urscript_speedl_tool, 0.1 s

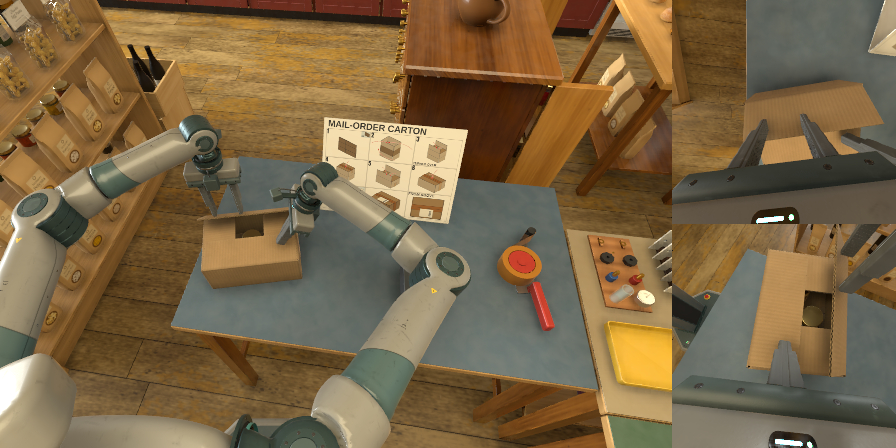R -166 898 565, -45 89 -5, -11 0 99, 0. L -317 849 635, 1 100 -7, 99 0 11, 60. Base. Camera 1029, -1 82 57, 100 2 0

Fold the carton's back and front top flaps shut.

speedl(in_tool([0.000, 0.000, 0.000, 0.00, 0.00, 0.00]), a=5) # right
rq_move(255) # right
speedl(in_tool([-0.078, -0.002, 0.069, 0.00, 0.00, 0.00]), a=5) # left
rq_move(135) # left
set_base([0.000, 0.000, 0.00])
